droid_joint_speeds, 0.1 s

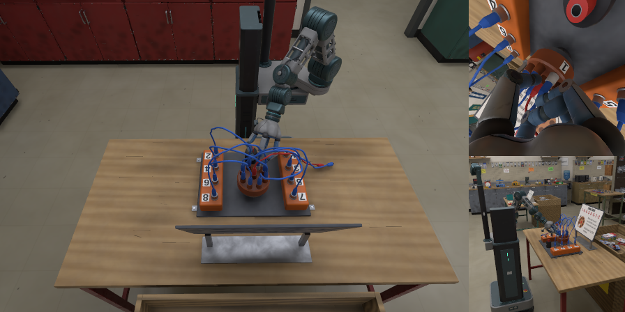R joints 45 93 23 120 -17 -8 -111, -136 -535 153, -31 -67 -67, 92 -39 -4, 27, tips 0 -26 158, -15 0 130, 0 20 157, 23 0 97. Torso joints 573. Base. Camera -242 -1184 990, 1 62 -78, 100 -1 0

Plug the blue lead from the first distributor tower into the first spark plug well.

[-0.11, 0.22, -0.23, 0.26, -0.08, -0.01, -0.09, 0.83, 0.000, 0.000, 0.000, 0.000, 0.000, 0.000, 0.000, 0.000, 0.000, 0.000, 0.000, 0.000, 0.000, 0.000, 0.000, 0.00]
